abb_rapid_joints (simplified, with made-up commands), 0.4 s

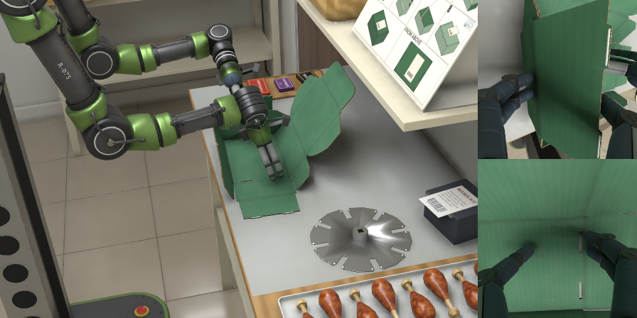R joints -11 10 81 36 -73 91, 575 -68 20, 25 -3 -97, 0 -100 3, 67, tips 0 -40 144, 12 42 147, -12 47 145. L joints 6 8 85 69 -94 77, 542 96 86, 19 -48 -85, -16 -87 46, 68, tips 0 46 146, 12 -39 147, -12 -39 147. Torso joints 747. Base. Camera 290 -1528 996, 11 84 -54, 98 -18 -7
T_ROB_R: MoveAbsJ [-11.4,10.4,81.0,36.3,-72.8,90.7], v10, fine, tool0;
T_ROB_R: g_MoveTo 66.9;
T_ROB_R: Set_thumb [0.0,-39.7,144.2];
T_ROB_R: Set_index [11.5,41.9,146.6];
T_ROB_R: Set_middle [-11.5,46.7,145.4];
T_ROB_L: MoveAbsJ [5.9,8.0,85.0,69.1,-94.0,76.7], v10, fine, tool0;
T_ROB_L: g_MoveTo 68.2;
T_ROB_L: Set_thumb [0.0,46.1,145.7];
T_ROB_L: Set_index [11.5,-39.1,146.9];
T_ROB_L: Set_middle [-11.5,-39.2,146.5];
Set_torso [747.3];
Set_base [0.0,0.0,0.0];

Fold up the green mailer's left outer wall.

T_ROB_R: MoveAbsJ [-11.7,10.4,78.7,36.0,-71.3,90.1], v30, fine, tool0;
T_ROB_R: g_MoveTo 68.3;
T_ROB_R: Set_thumb [0.0,-43.1,145.4];
T_ROB_R: Set_index [11.5,41.8,146.6];
T_ROB_R: Set_middle [-11.5,42.3,146.4];
T_ROB_L: MoveAbsJ [9.5,9.1,83.6,68.9,-97.2,74.9], v50, fine, tool0;
T_ROB_L: g_MoveTo 69.6;
T_ROB_L: Set_index [11.5,-39.9,146.4];
T_ROB_L: Set_middle [-11.5,-40.7,146.6];
Set_torso [746.4];
Set_base [-0.1,0.2,0.0];
